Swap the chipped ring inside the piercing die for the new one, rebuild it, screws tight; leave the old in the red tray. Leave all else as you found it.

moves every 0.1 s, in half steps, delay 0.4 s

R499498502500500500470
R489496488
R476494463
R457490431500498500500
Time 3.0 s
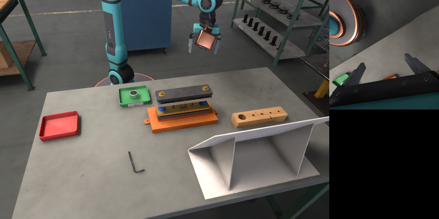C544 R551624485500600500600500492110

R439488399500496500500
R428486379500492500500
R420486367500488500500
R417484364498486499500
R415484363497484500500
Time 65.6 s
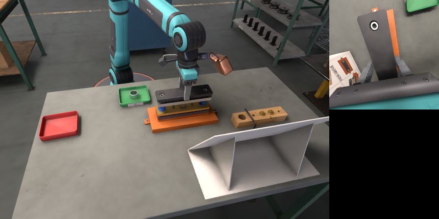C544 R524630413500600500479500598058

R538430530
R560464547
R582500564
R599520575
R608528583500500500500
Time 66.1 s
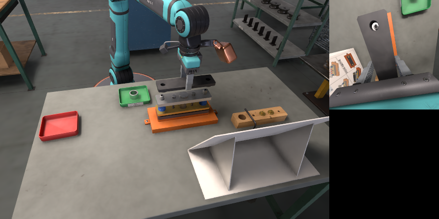C544 R526617414500600500479500598058

R612532587
R611540586
R608550583
R600566580
R594578574
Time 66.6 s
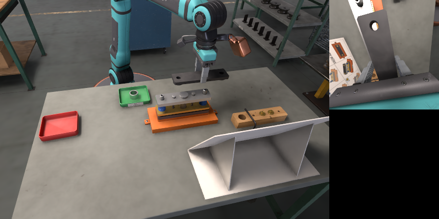C544 R542619426500600500479500598058

R590588570
R587592568
R585594566
R580594564
R567592553
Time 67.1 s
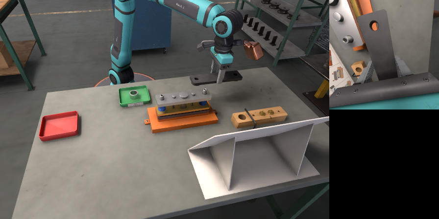C544 R562632440500600500479500598058

R550584541
R530566526
R514546515
R505522507
R499506504
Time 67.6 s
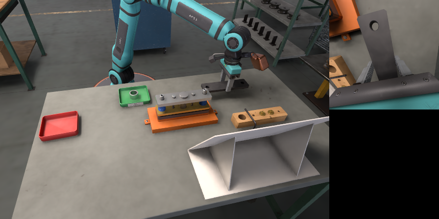C544 R578651452500600500479500598058

hold
hold
hold
R499496502500500500514
hold
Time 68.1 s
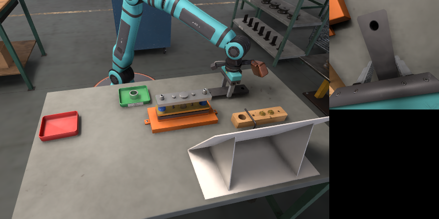C544 R581660454500600500479500598058

hold
hold
R499496502
R497474500
R493448496
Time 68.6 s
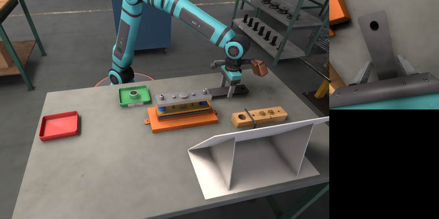C544 R581660454500600500479500598072

R472424484
R449408467
R426402448
R409404437
R400406432
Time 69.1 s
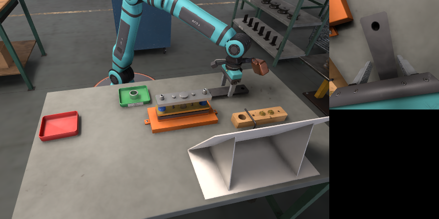C544 R580656454500600500479500598072

R396406428
R394410427
R394412427
R390426423
R385442419
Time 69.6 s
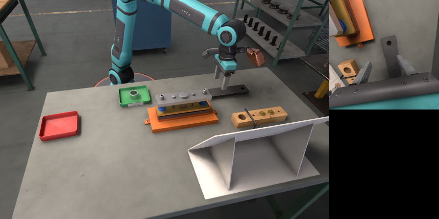C544 R566639444501600500479500598072

R379462413
R376476414
R381488418
R394502427
R421528447
